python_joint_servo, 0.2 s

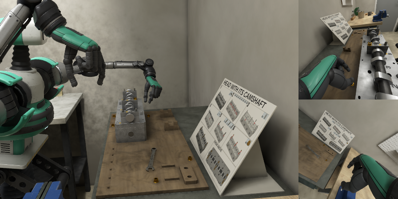R joints 112 87 -46 120 -81 108 -146, 348 -346 1215, 0 0 -100, 100 1 0, 30, tips 15 16 125, 15 78 126, 6 44 74, -10 40 66, -22 39 59. L joints 105 58 -105 48 145 -91 -62, 528 400 954, -33 -27 -90, -55 83 -5, 10, tips 15 -29 125, 16 -65 125, 6 -43 74, -10 -40 65, -21 -39 59. Torso joints 217. Base. Camera 466 -1036 1341, 5 97 -26, 100 -6 -5
right.servo_j([1.955, 1.513, -0.805, 2.091, -1.412, 1.881, -2.556])
right.gripper.move(0.030)
right.move_thumb(0.015, 0.016, 0.125)
right.move_index(0.015, 0.078, 0.126)
right.move_middle(0.006, 0.044, 0.074)
right.move_ring(-0.010, 0.040, 0.066)
right.move_little(-0.022, 0.039, 0.059)
left.servo_j([1.833, 1.020, -1.834, 0.837, 2.531, -1.585, -1.075])
left.gripper.move(0.010)
left.move_thumb(0.015, -0.029, 0.125)
left.move_index(0.016, -0.065, 0.125)
left.move_middle(0.006, -0.043, 0.074)
left.move_ring(-0.010, -0.040, 0.065)
left.move_little(-0.021, -0.039, 0.059)
torso.move(0.217)
base.move(0.000, 0.000, 0.000)

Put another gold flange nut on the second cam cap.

right.servo_j([1.956, 1.513, -0.805, 2.090, -1.412, 1.882, -2.557])
right.move_little(-0.021, 0.039, 0.060)
left.servo_j([1.752, 1.016, -1.794, 0.812, 2.523, -1.550, -1.088])
left.move_thumb(0.016, -0.030, 0.125)
left.move_index(0.015, -0.065, 0.125)
left.move_ring(-0.010, -0.040, 0.066)
